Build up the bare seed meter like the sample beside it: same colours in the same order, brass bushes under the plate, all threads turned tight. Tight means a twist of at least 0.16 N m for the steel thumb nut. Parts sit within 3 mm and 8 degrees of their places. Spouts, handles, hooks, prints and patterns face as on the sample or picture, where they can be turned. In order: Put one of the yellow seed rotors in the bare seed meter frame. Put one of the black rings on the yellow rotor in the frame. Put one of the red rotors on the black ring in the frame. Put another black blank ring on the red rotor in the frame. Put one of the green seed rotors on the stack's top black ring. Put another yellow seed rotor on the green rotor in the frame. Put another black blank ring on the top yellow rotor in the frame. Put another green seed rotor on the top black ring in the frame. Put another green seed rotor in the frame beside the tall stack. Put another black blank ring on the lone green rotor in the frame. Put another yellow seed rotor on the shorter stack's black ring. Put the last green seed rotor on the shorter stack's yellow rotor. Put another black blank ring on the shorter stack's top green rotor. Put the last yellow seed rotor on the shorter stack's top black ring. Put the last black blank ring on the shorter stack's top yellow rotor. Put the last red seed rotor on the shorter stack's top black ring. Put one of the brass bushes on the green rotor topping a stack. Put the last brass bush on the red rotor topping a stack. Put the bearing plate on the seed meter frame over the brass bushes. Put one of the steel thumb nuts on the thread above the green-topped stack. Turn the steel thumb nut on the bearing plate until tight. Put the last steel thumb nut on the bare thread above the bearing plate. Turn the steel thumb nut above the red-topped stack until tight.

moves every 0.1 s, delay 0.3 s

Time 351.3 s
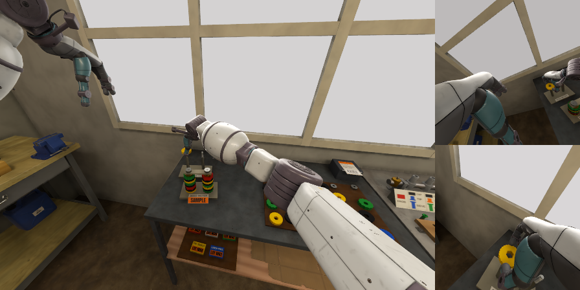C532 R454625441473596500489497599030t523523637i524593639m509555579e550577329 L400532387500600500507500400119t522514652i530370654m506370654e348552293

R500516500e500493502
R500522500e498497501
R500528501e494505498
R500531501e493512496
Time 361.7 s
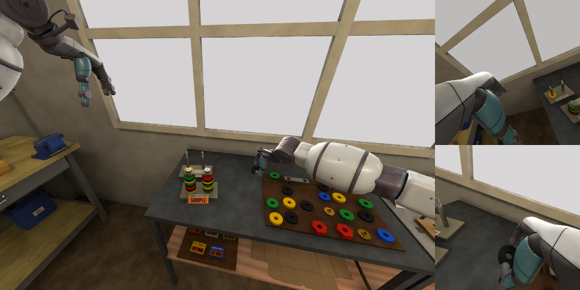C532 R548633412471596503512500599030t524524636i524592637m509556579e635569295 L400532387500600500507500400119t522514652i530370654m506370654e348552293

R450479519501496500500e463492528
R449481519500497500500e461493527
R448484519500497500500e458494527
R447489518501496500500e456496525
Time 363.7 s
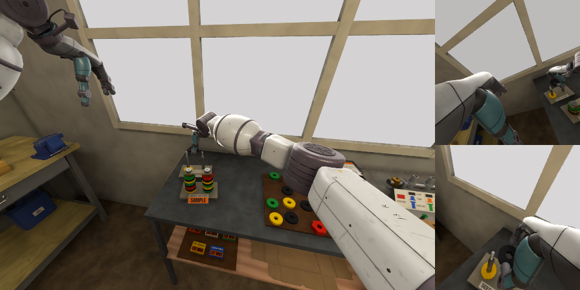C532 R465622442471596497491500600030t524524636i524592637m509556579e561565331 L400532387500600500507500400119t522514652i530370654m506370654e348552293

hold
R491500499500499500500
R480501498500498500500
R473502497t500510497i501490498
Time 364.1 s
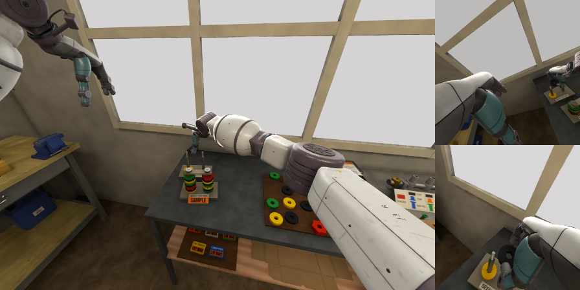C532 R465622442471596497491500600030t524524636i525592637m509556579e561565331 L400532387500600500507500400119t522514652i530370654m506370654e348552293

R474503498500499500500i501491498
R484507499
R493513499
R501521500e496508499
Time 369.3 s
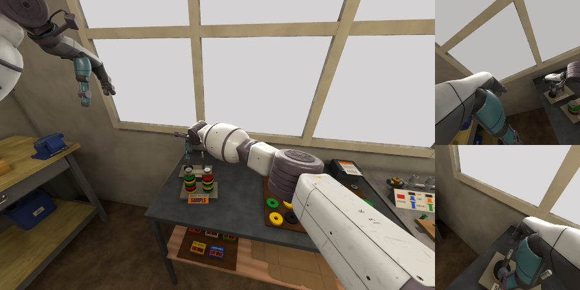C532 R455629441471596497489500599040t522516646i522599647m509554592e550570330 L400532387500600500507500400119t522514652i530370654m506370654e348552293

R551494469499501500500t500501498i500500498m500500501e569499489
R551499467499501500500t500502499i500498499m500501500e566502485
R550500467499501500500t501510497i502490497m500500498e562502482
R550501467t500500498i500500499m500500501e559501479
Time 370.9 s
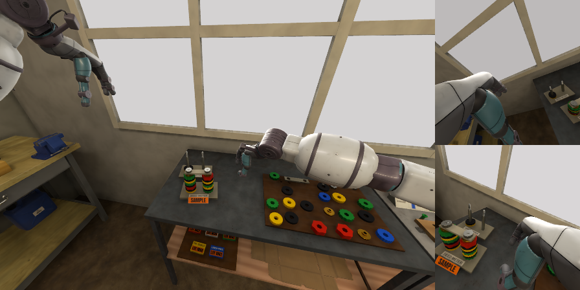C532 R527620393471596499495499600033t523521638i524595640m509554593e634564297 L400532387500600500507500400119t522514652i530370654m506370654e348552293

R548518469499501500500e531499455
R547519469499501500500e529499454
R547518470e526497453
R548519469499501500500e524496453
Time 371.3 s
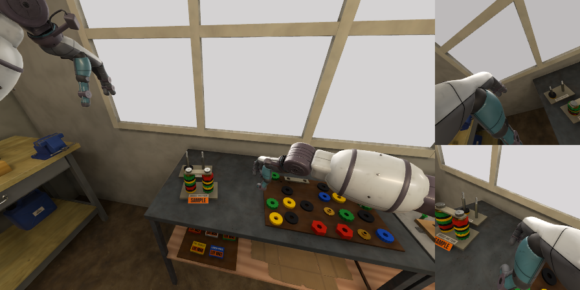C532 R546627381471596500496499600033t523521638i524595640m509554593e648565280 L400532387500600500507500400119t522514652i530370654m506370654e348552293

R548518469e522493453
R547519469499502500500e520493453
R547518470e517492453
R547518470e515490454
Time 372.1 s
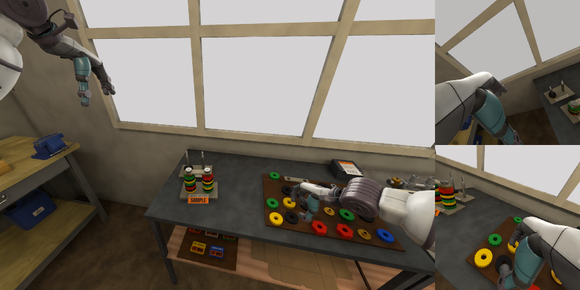C532 R585642356471596500499500600033t523521638i524595640m509554593e667561242 L400532387500600500507500400119t522514652i530370654m506370654e348551293

R529511481499501500500
R518507488
R508503495
R503502498
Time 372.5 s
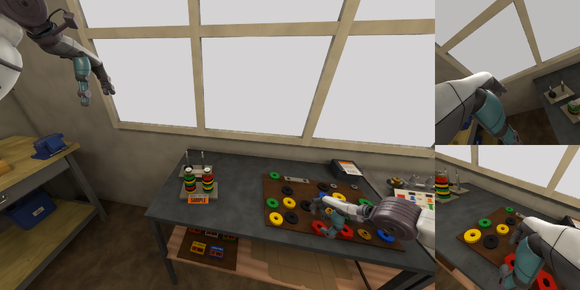C532 R602648345471596501501500600033t523521638i524595640m509554593e670557225 L400532387500600500507500400119t522514652i530370654m506370654e348552293

hold
hold
hold
R501506505
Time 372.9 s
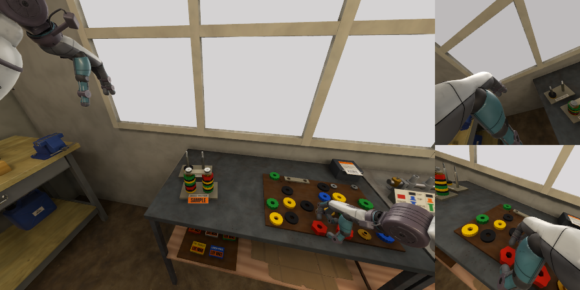C532 R605649342471596500501500600033t523521638i524595640m509554593e670555221 L400532387500600500507500400119t522514652i530370654m506370654e348552293

R502512510
R502516512
R502515510
R502514506
R500512502
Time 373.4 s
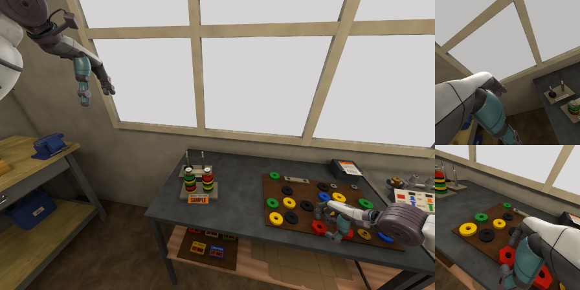C532 R605652345471596500501500600033t523521638i524595640m509554593e670556223 L400532387500600500507500400119t522514652i530370654m506370654e348552293

R500507501
R500503500
hold
Rt500502496i500498497
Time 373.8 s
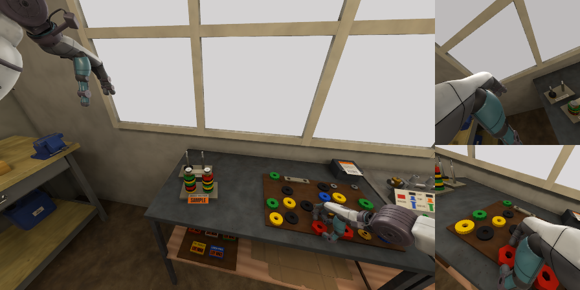C532 R606658347471596500501500600033t523521638i524595640m509554593e669559227 L400532387500600500507500400119t522514652i530370654m506370654e348551293

Rt501505495i501495495
hold
Rt500501500i500501500
Rt499501502i500498501m500500499
Rm500500497
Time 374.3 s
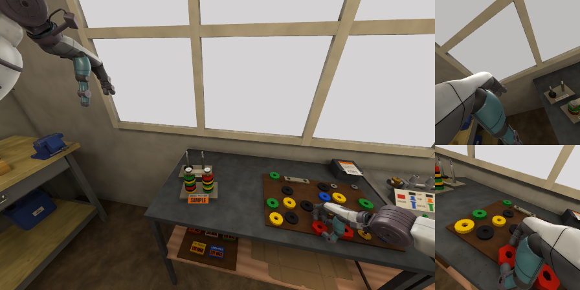C532 R606658347471596500501500600029t524524635i524592636m509554593e669559227 L400532387500600500507500400119t522514652i530370654m506370654e348552293

Rt500502500i500497499m500500496
Rm500500496
R500501500
R500500500
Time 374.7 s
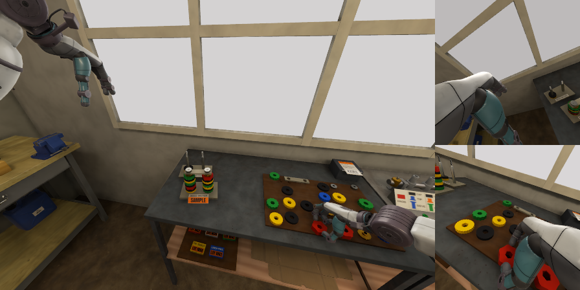C532 R606658347471596500501500600028t524524636i524592637m509554591e669559227 L400532387500600500507500400119t522514652i530370654m506370654e348552293

Rm500500499
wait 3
R500499500
hold
Rt500503499
Ri500497499m500500499
Rt500504499
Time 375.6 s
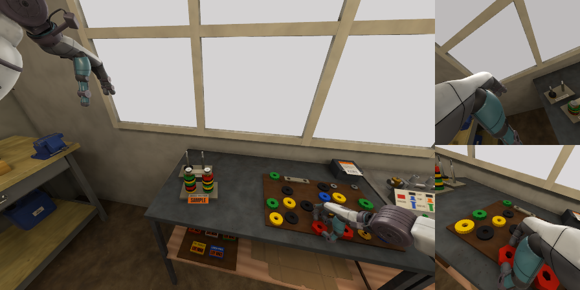C532 R606658347471596500501500600028t524524635i524592636m509554587e669559227 L400532387500600500507500400119t522514652i530370654m506370654e348552293

Ri501496499m500500498
R500496500t501505499i501495499m500500498
R500490501m500500498
R494482504t501506498i501494498m500500498
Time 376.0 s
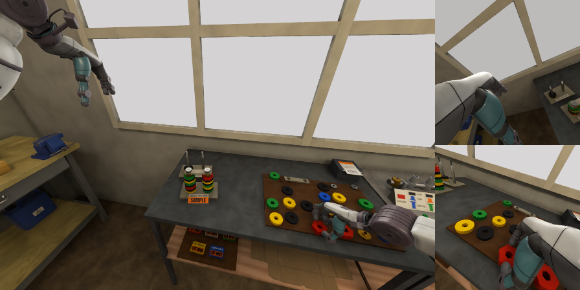C532 R606658347471596500501500600028t524525635i524592636m509554587e669559227 L400532387500600500507500400119t522514652i530370654m506370654e348551293

R485476510t500507498e499495509
R472473518t500508498i501493498m500500498
R462474526i501492498
R455478530500499500500t501509498m500501498
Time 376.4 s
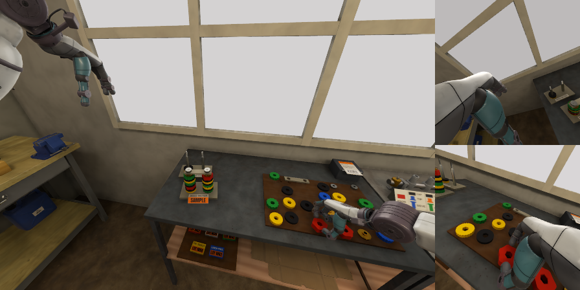C532 R604653348471596500502500600028t524524635i525592636m509555584e669558226 L400532387500600500507500400119t522514652i530370654m506370654e348552293

R453479532i501491497m500501498
R453480532500499500500
R453481531500499500500t500511497i501490497m500500498e485506546
R454480531e483504547
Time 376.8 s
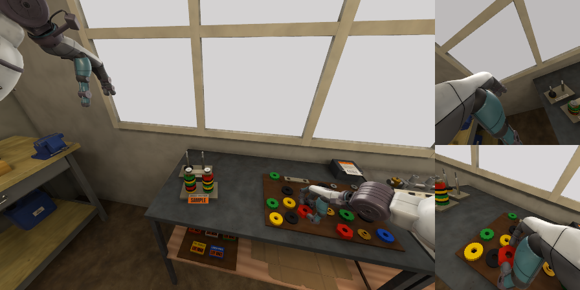C532 R589643359471596500501500600028t524525635i525592636m509555582e668560237 L400532387500600500507500400119t522514652i530370654m506370654e348552293

R454481531501499500500e481504546
R453482531500498500500e478505546
R453480532e475503546
R453480531501499500500e473501546
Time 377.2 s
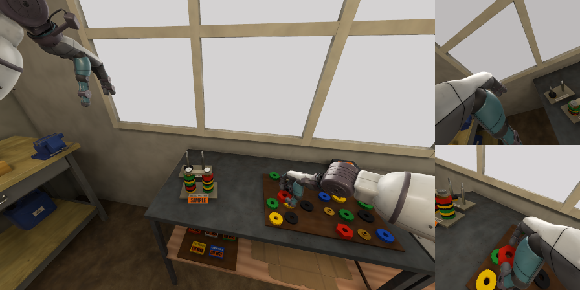C532 R570635371470596500500500600028t524525635i524592636m509555580e662563256 L400532387500600500507500400119t522514652i530370654m506370654e348551293

R453483530501499500500
R453481531
R454480532500499500500
R453481531e465495542
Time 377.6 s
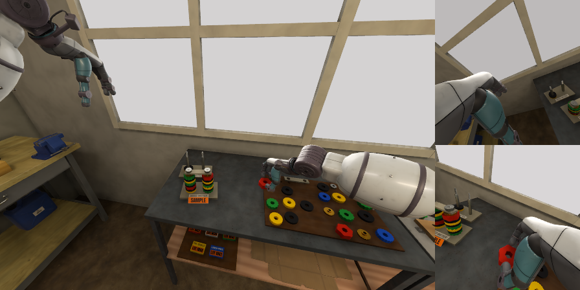C532 R551628384470596499497500600028t524525635i524592636m509555580e652564275 L400532387500600500507500400119t522514652i530370654m506370654e348551293

R453482531501499500500e463493541
R453483531501499499500
R452486531
R451489532501499500500
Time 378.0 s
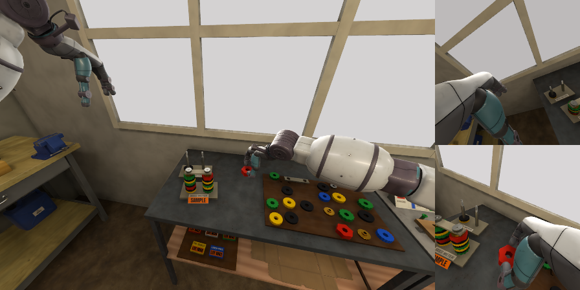C532 R533620397470595498496501600028t524525635i524592636m509555580e639564292 L400532387500600500507500400119t522514652i530370654m506370654e348552293

R451492533e455497534
R452495533501499500500e453496532
R451497533501499500500e450497530
R451499533501499500500e448500527
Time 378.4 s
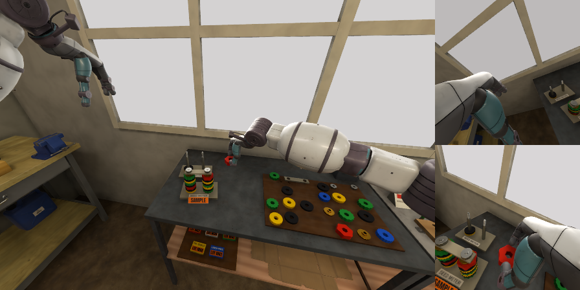C532 R513615410471596498494500600028t524525635i524592636m509555580e622563308 L400532387500600500507500400119t522514652i530370654m506370654e348552293

R451501533501499500500e445500524
R451503533501499500500e443501522
R451504533501499500500e441501519
R454509531501499500500e440504516
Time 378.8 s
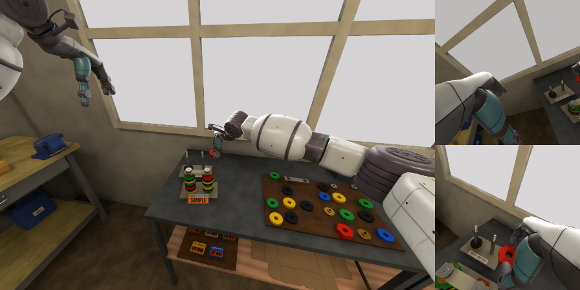C532 R496614421471596497493501600028t524525635i524592636m509555580e602561320 L400532387500600500507500400119t522514652i530370654m506370654e348552293

R457509529e442504512
R466508524e451503507
R477508515e466503504
R489505509
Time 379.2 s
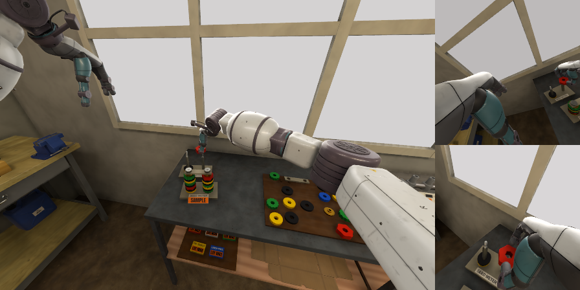C532 R474616436471596496490501600028t524525635i524592636m509555580e578562329 L400532387500600500507500400119t522514652i530370654m506370654e348552293

R497502504501500500500
R500501502
hold
hold
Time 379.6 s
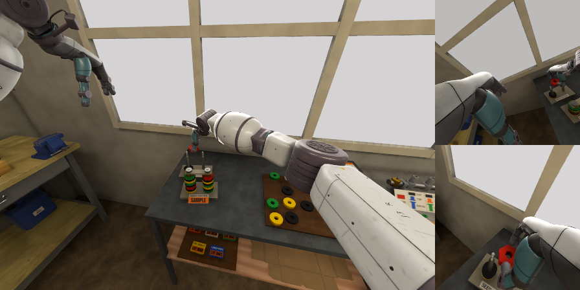C532 R465619442471596497491501600028t524525635i524592636m509555580e562563331 L400532387500600500507500400119t522514652i530370654m506370654e348552293

R500501500
hold
hold
hold
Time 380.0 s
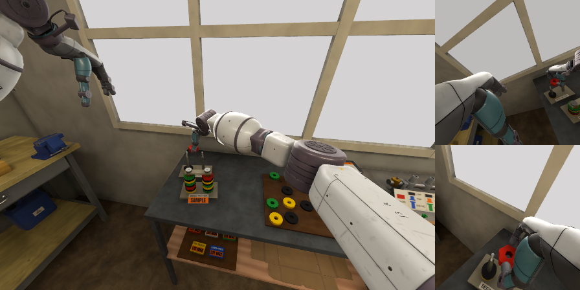C532 R465619442471596497490500600028t524525635i524592636m509555580e561563331 L400532387500600500507500400119t522514652i530370654m506370654e348552293

R491500499500499501500
R482501498500499503500
R475502497500499503500t500510497i501491498m500501499
R476503497501499503500
R482505498t501509497i501492498
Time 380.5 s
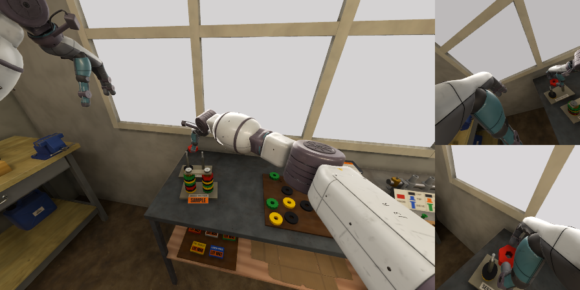C532 R463619442470595497489500599028t524525635i524592636m509555580e560563331 L400532387500600500507500400119t522514652i530370654m506370654e348552293

R493511499
R499518500500500500500
R500524500e496509499
R500524500
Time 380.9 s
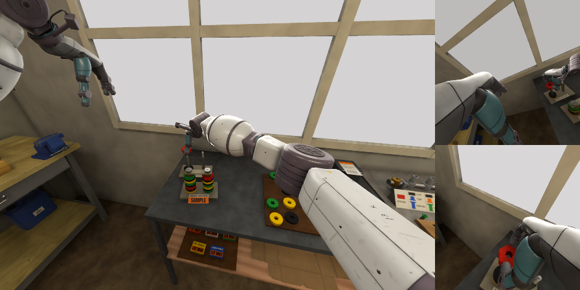C532 R455621441467594497488499599029t524525635i524592637m509556579e555566331 L400532387500600500507500400119t522514652i530370654m506370654e348552293

R500518500
R500516500
R501518500
R501524500
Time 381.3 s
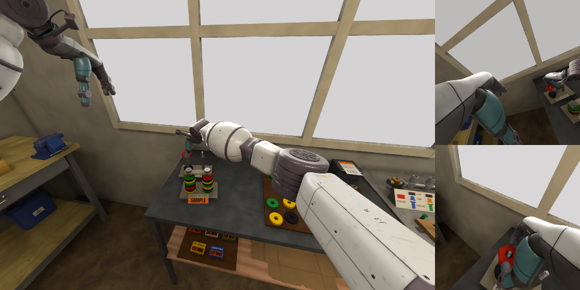C532 R455630441467594497488499599029t524525635i524592637m509556579e553569330 L400532387500600500507500400119t522514652i530370654m506370654e348552293

R500529500
R499531500
R500531500e491512496
R500526500e492509497
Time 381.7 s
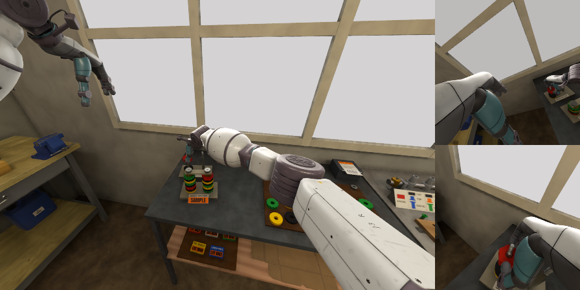C532 R455638441467594497488499599029t525525635i524592637m509556579e552573330 L400532387500600500507500400119t522514652i530370654m506370654e348552293

R500519500
R500512499
hold
R500501500
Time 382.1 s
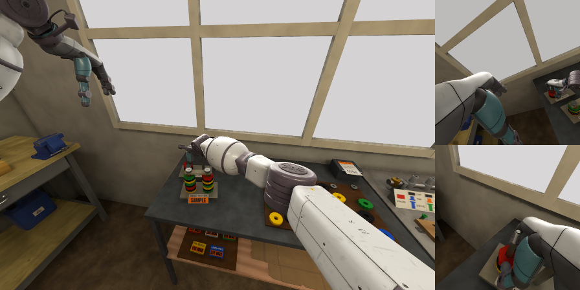C532 R455649441467594497488499599029t525525635i524592637m509556579e548579328 L400532387500600500507500400119t522514652i530370654m506370654e348552293

hold
hold
Rt500504499i501496499
Rt500499500i500499500
Rt500499501i500501501
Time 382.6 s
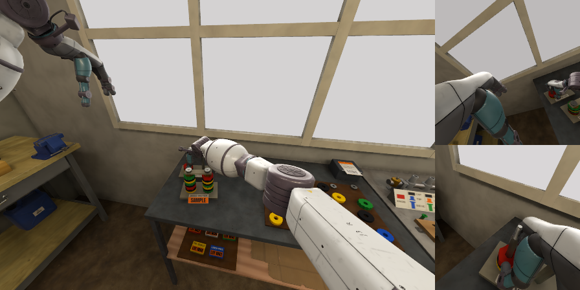C532 R455651441467594497488499599029t525525635i524592637m509556579e547580328 L400532387500600500507500400119t522514652i530370654m506370654e348552293

Rt499499502i499501503
Rt499499503i499502503
Rt498499503i499502504
Rt501495508i499503507
Rt500495508i498504508
Rt499498504
Rt497500501i500501501m500499506
R500499500t498500499i501500498m500500507
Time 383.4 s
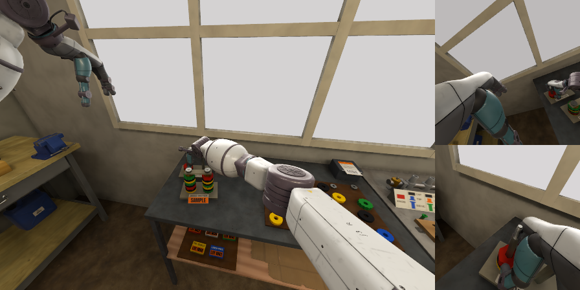C532 R455651441467594497488499599034t523522639i523596642m509556579e547580328 L400532387500600500507500400119t522514652i530370654m506370654e348552293

Rt500498500m500500507
Ri500500499m500500507
Rm500499506
R500495500m500499505
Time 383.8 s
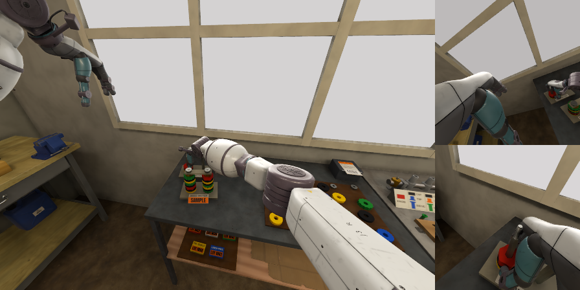C532 R455651441467594497488499599037t522520644i522598647m509555582e547580328 L400532387500600500507500400119t522514652i530370654m506370654e348552293

R500486500m500499503
R500471500
R501457500
R500447500e513472507
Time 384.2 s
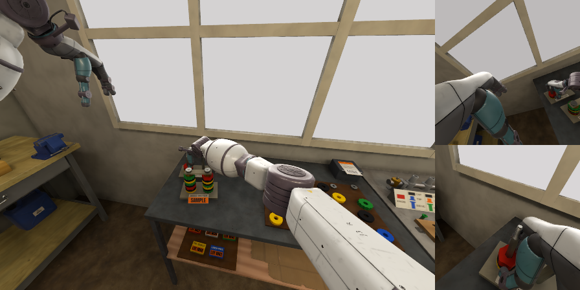C532 R455651441467594497488499599038t522518644i522598646m509555591e548580328 L400532387500600500507500400119t522514652i530370654m506370654e348552293

R500441500e512468507
R510447495t501503495i501497495e523472505
R527459488499502500500t500507499i501494499m500500499e542481501
R543475481499503500500t500500498i500500498m500500501e558489497
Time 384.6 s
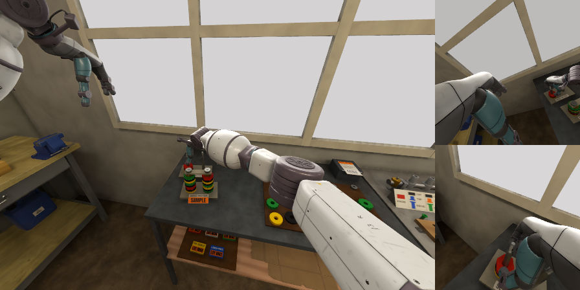C532 R455635441467594497489499599038t522518644i522598646m509554592e552573330 L400532387500600500507500400119t522514652i530370654m506370654e348552293

R553487477499504500500t500502500i500498500m499500500e565495492
R557495475499504500500t501509497i502491496m500500498e565498487
R557500474499504500500t500500499i500501500m500501500e562500483
R555500474499504500500t501505499i501496499m500500498e559501481
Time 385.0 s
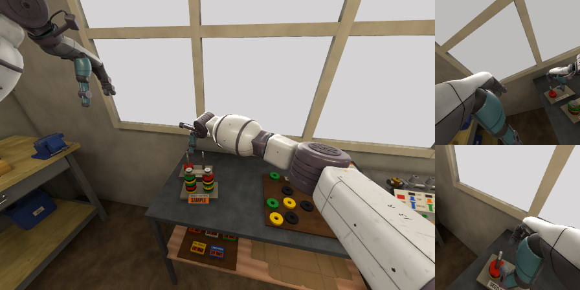C532 R464618437467595498491499600032t523522642i523594644m509554592e568564330 L400533387500600500507500400119t522514652i530370654m506370654e349552293

R555502473499504499500t500494498i499506499m500500502e556501479
R556503473498504499500t500496498e554501476
R557502474499504500500e552499474
R557505475499504500500t500498500e550500472
